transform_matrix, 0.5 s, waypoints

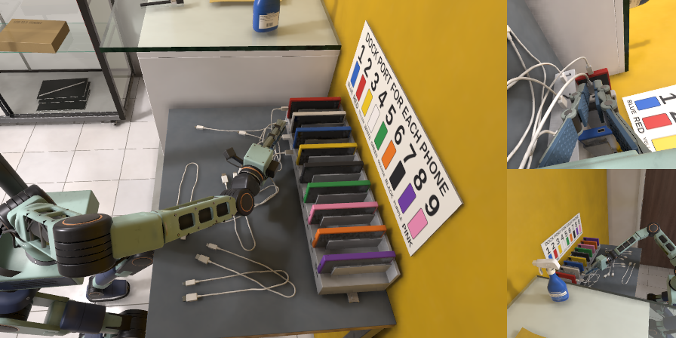R 673 212 90, 50 87 0, 1 0 100, 11. Base. Camera 503 -477 802, 9 61 -79, 99 -10 4
matrix: -0.866 0.006 0.500 0.673 0.500 -0.002 0.866 0.212 0.006 1.000 -0.002 0.090; gripper: 0.011
base: 0.000 0.000 0.000

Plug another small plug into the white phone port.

matrix: -0.866 0.006 0.499 0.695 0.499 -0.001 0.866 0.212 0.006 1.000 -0.002 0.090; gripper: 0.000
